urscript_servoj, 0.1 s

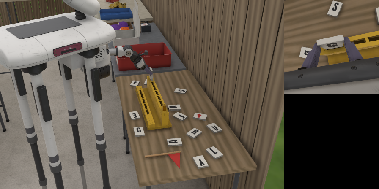R joints -92 84 94 124 103 50 -4, 719 130 185, 59 -29 -75, -49 -87 -6, 55. Torso joints 675. Base. Camera -525 -1329 1120, 54 67 -51, 77 -63 -2
servoj([-1.6000, 1.4635, 1.6348, 2.1682, 1.8022, 0.8640, -0.0785])
rq_move(128)
set_torso([0.675])
set_base([0.000, 0.000, 0.0000])

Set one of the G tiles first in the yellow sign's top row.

servoj([-1.5983, 1.4550, 1.6479, 2.1664, 1.8184, 0.8579, -0.0811])
rq_move(151)
